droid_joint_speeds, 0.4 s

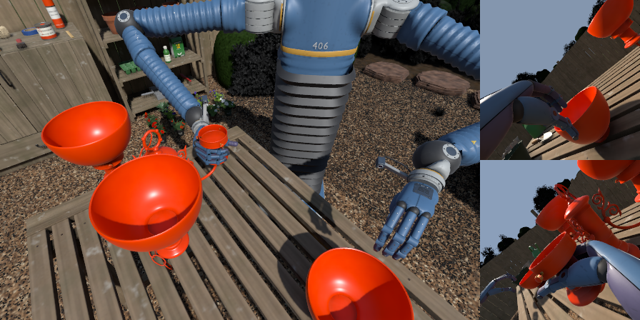R joints 92 81 -124 130 112 37 48, 584 -281 156, 42 91 0, 91 -42 1, 23, tips 22 9 147, 22 51 141, 6 43 138, -11 56 136. L joints 75 50 -82 109 8 -30 72, 827 114 155, 56 -32 -77, -67 38 -64, 46, tips 15 -11 144, 23 -72 142, 6 -72 142, -11 -72 137. Torso joints 321. Camera 1111 -133 651, -70 -14 -70, -17 99 -3

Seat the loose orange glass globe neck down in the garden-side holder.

[0.00, 0.00, 0.00, 0.00, 0.00, 0.00, 0.00, 0.94, 0.000, 0.000, 0.000, 0.000, 0.000, 0.000, 0.000, 0.000, 0.000, 0.000, 0.000, 0.000, -0.10, -0.08, 0.01, -0.12, -0.15, 0.05, 0.06, 0.64, 0.000, -0.005, 0.001, 0.000, 0.004, 0.000, 0.000, 0.005, -0.001, 0.000, 0.007, 0.000, 0.002]
